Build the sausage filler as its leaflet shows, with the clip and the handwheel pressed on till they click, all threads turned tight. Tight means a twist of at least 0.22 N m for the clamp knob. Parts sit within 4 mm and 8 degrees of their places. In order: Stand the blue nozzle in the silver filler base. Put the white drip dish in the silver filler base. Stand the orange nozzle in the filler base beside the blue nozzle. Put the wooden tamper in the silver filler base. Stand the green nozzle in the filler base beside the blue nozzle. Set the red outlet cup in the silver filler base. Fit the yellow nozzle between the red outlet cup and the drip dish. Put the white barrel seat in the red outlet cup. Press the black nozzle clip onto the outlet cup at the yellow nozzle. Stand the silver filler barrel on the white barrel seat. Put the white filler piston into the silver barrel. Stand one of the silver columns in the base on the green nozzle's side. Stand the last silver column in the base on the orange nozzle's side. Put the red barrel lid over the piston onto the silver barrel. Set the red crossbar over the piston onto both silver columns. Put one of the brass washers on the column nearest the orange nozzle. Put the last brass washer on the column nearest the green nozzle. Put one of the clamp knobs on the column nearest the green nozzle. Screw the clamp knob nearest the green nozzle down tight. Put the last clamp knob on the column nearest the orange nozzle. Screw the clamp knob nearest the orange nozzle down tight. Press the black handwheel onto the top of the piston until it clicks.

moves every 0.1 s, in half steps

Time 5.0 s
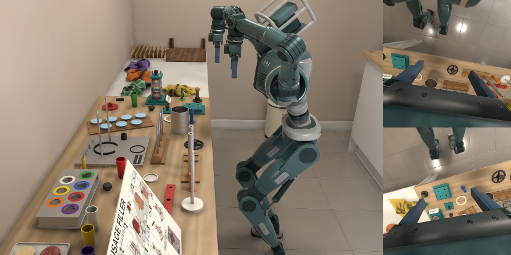C526 R529634711500600499494499400110e553594781 L543633648501600500494500400110e585589587

R500500500500500500497
R497506498500504500500 L493500492
R490516493500510500491 L480500483
R481532486500518500500 L465500470
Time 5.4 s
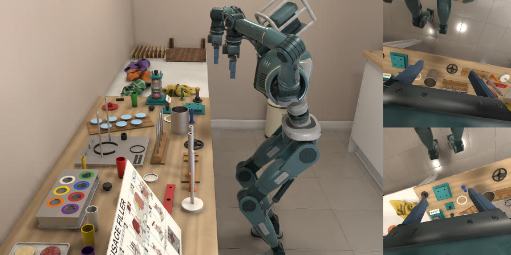C526 R527636710500600499489499401098e553594780 L540633646501600500494500400110e584590586

R471548482500526500492 L451502455
R467560478500532500500 L441502445
R464564474500536500491 L438502442
R463564473500538500500e480512470 L436500441
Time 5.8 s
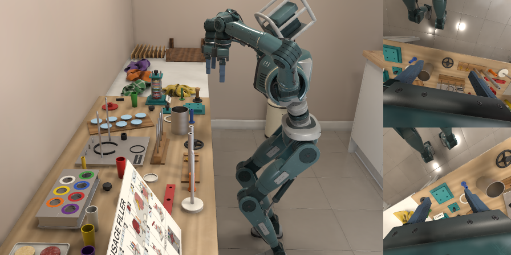C526 R520649705500600500465500406081e548597776 L528633634501600500494501400110e581594584

R462564474500536500491e481512469 L438500442
R462566474500536500500 L440500444
R462564474500536500491 L441500445
R462564474500538500500 L450500453
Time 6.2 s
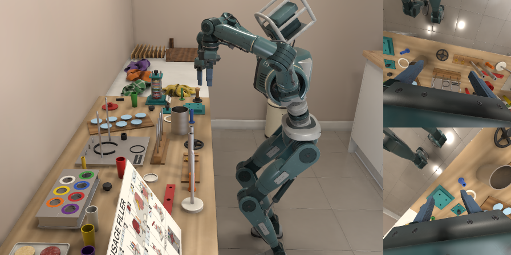C526 R511663700500600500441500420063e543601769 L515633622501600501494501400110e577596583

R462566474500538500491 L463500466
R464564474499536502500 L480500483
R464564474499536502492 L492500494
R464562474500536500500e482526457
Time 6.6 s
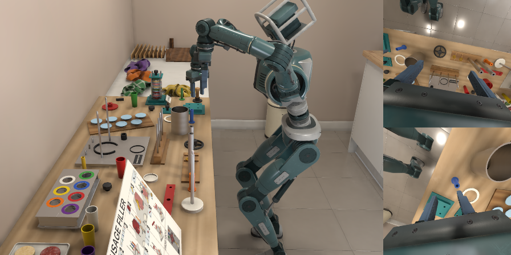C526 R503677694500600500421500439047e538608761 L511633619500600500494500400110e575597584

R465558477500534500497
R471546482500526500500
R484532488500516500500 L502500501
R490516493499510502500
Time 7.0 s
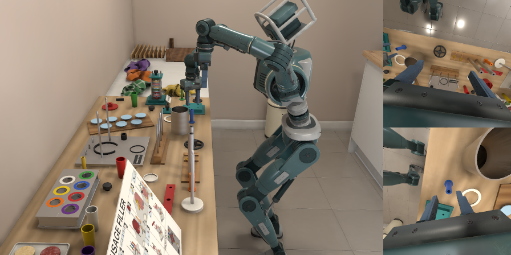C526 R498686691501600500411501453044e535613754 L511633619500600500494500400110e575597584

R495508496
R498502499502502501500
hold
R500500500500500500500
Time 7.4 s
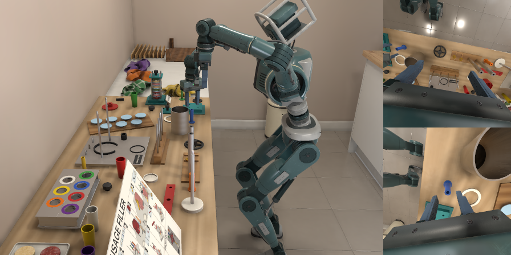C526 R498686690500600500411500455044e535613753 L511633619500600500494500400110e575597584

hold
hold
hold
R497518500
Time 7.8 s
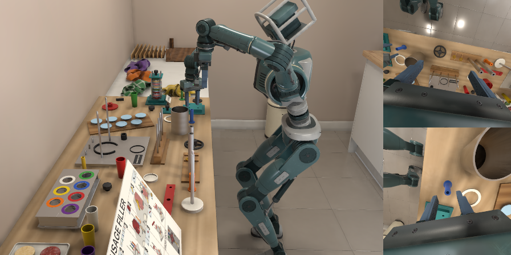C526 R498687690500600500411500455044e535613753 L511633619500600500494500400110e575597584

R497536500
R497552500
R500556500
R500546500
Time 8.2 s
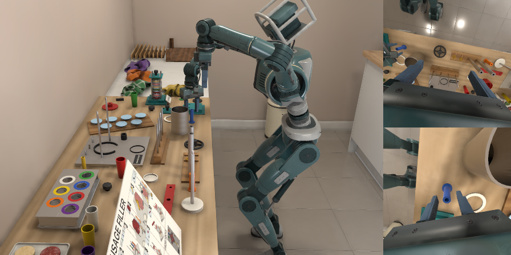C526 R497698690500600500411500455044e533618752 L511633619500600500494500400110e575597584

R500530500
R500516500
hold
hold
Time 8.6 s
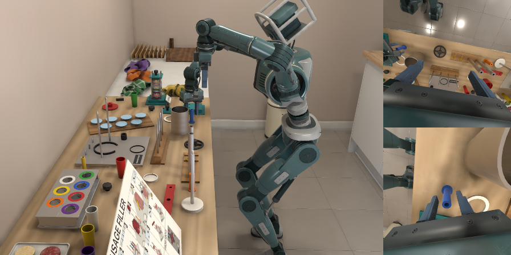C526 R497701691500600500411500455044e532621752 L511633619500600500494500400110e575597584

R500498500500500500460
R500498500500500500460
R500500500500500500460
R500500500500500500467
